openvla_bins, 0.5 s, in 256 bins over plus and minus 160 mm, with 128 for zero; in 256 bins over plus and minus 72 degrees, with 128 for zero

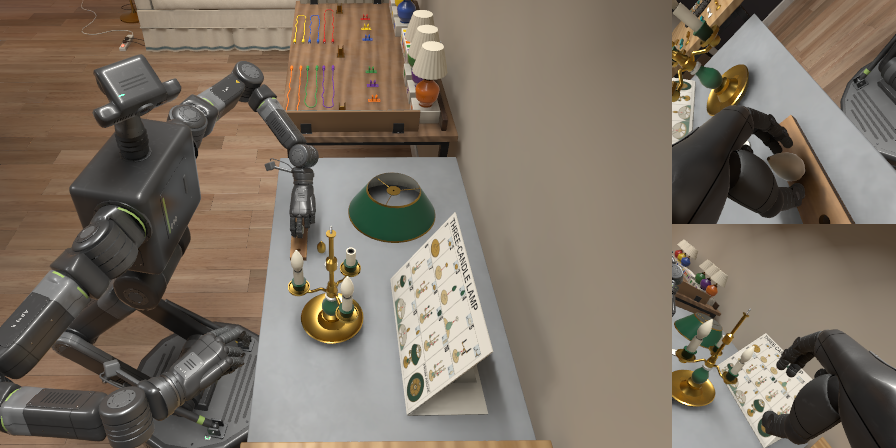R -192 243 992, 43 23 87, 51 -86 -3, 49, tips 15 15 124, 24 79 125, 6 78 125, -10 40 66, -22 39 60. L -115 11 1655, 0 73 69, 5 -68 73, 42, tips 15 -19 124, 24 -76 125, 6 -76 125, -10 -40 66, -22 -39 59. Base. Camera 1197, 0 -73 -69

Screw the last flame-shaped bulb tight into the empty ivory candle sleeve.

128 128 128 128 128 128 130 128 128 128 128 128 128 128 128 128 128 128 128 128 128 128 128 128 128 128 128 128 84 128 124 128 128 133 128 128 133 128 128 128 128 128 128 128 128 128 128
